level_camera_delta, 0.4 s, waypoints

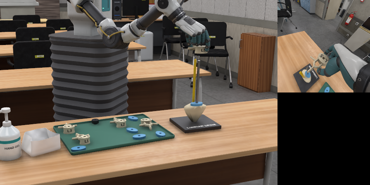R 239 226 1518, 24 93 27, 77 -1 -64, 36, tips 15 11 124, 15 80 125, 6 44 63, -10 42 56, -22 41 51. Base. Camera 575, 0 26 97, 100 -1 0

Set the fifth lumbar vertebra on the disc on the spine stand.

R507498504500503500485t502512499i501488499m500501500r500501499l501500500 B500500500
